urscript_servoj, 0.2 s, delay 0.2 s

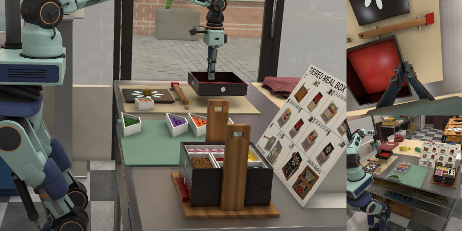R joints -34 70 -33 43 33 73 7, 663 260 96, 0 0 -100, -5 100 0, 5. Torso joints 378. Base. Camera 188 -1946 578, 14 95 -28, 99 -13 5
servoj([-0.5885, 1.2212, -0.5804, 0.7545, 0.5713, 1.2807, 0.1297])
rq_move(245)
set_torso([0.378])
set_base([0.000, 0.000, 0.0000])

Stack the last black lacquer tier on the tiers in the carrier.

servoj([-0.5908, 1.2199, -0.5831, 0.7551, 0.5681, 1.2825, 0.1316])
rq_move(255)
set_base([0.000, -0.051, -0.0009])
